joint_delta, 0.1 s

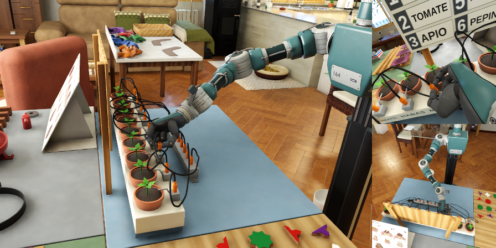R joints 67 24 -81 66 27 -27 117, 768 14 927, 35 73 -59, 90 -43 0, 1, tips 17 35 106, 19 57 108, 6 46 62, -10 43 56, -22 43 50. Torso joints 716. Base. Camera 998 841 1414, -32 -85 -42, -94 33 5

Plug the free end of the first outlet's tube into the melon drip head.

R476485537508436446550499t502510494i501491495m500500500r500500500l500500500 B500500500
